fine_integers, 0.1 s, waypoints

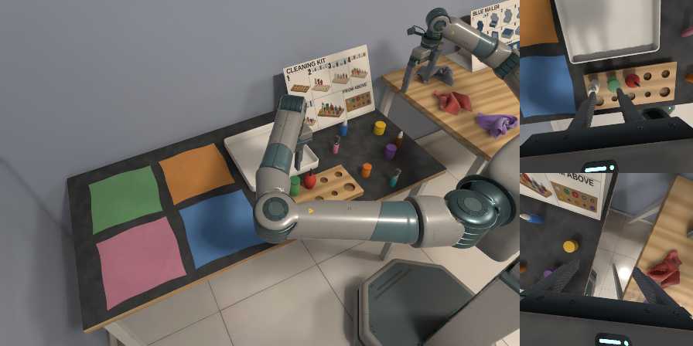R 611 -339 999, 0 0 -100, 0 -100 0, 128. L 559 358 964, 0 0 -100, -15 -99 0, 49. Base. Camera -34 849 1810, 56 -35 -75, -56 -83 -4
61148,-33912,99869,31413,-3,-33,12800,55939,35843,96398,-31306,2435,36,4914,0,0,0

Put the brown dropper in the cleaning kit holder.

61152,-33984,99838,31419,-10,-12,12800,55417,30006,96393,-31325,2469,14,4914,0,0,0
